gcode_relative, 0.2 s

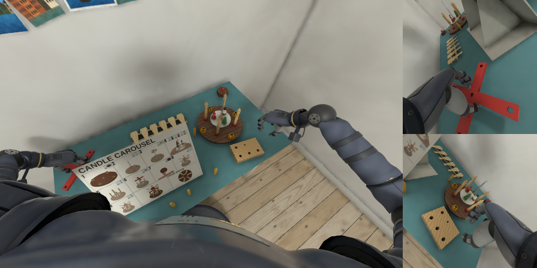R 520 -218 198, 5 -3 -100, 58 81 1, 30, tips 15 25 124, 24 69 125, 7 70 126, -9 40 65, -21 39 60. L 266 625 61, -1 0 -100, -63 78 0, 45, tips 15 -16 124, 23 -76 125, 6 -76 125, -10 -42 56, -22 -42 51. Base. Camera 118 11 753, 52 8 -85, 15 -99 0

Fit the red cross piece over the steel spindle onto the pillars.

T1 G91 G1 X0.0 Y0.0 Z0.0 A0.0 B0.0 C0.0 S29.5
T2 G91 G1 X44.4 Y2.9 Z12.1 A0.0 B0.0 C0.0 S30.0
